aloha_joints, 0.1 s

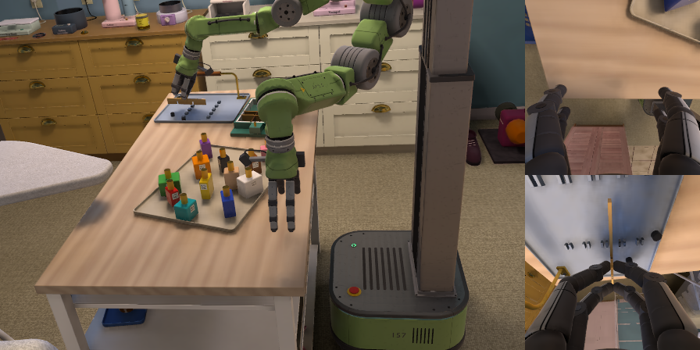R joints 1 36 17 35 18 -75 -62, 742 -225 77, 40 -5 -91, 13 99 0, 0, tips 18 -8 147, 18 8 147, -18 7 147, -18 -5 146. L joints 59 -20 68 55 46 -128 77, 288 536 95, 0 0 -100, 0 -100 0, 126, tips 18 74 147, 18 -74 147, -18 -74 147, -18 74 147. Torso joints 747. Base. Camera 136 1559 768, 17 -85 -49, -99 -14 -9
[1.024, -0.352, 1.180, 0.954, 0.797, -2.232, 1.343, 1.00, 0.018, 0.074, 0.147, 0.018, -0.074, 0.147, -0.018, -0.074, 0.147, -0.018, 0.074, 0.147, 0.025, 0.627, 0.296, 0.614, 0.320, -1.317, -1.084, 0.00, 0.018, -0.008, 0.147, 0.018, 0.008, 0.147, -0.018, 0.007, 0.147, -0.018, -0.005, 0.146, 0.747, 0.000, 0.000, 0.000]

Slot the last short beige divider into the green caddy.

[1.024, -0.351, 1.180, 0.953, 0.797, -2.232, 1.343, 1.00, 0.018, 0.074, 0.147, 0.018, -0.074, 0.147, -0.018, -0.074, 0.147, -0.018, 0.074, 0.147, -0.009, 0.511, 0.406, 0.693, 0.277, -1.432, -0.833, 0.00, 0.019, 0.019, 0.130, 0.018, -0.029, 0.121, -0.018, -0.028, 0.122, -0.018, 0.031, 0.120, 0.747, 0.000, 0.000, 0.000]
